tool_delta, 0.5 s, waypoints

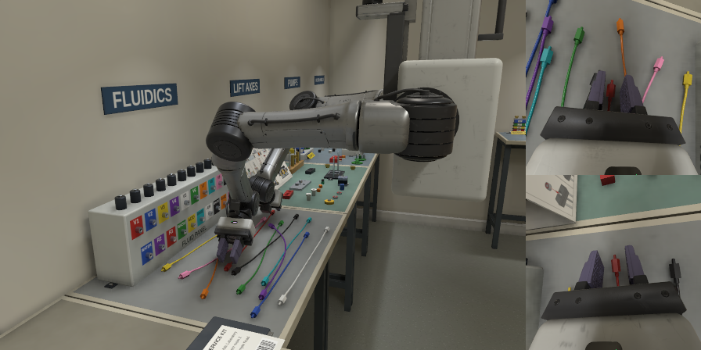R 25 456 1338, 24 57 78, 96 0 -30, 36. L -101 455 932, -24 57 -79, -96 0 29, 26. Base. Camera 494, -1 25 97, 100 2 0

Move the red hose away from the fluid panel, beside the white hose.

R488501509500500500492 L487500508501499500496 B500500500
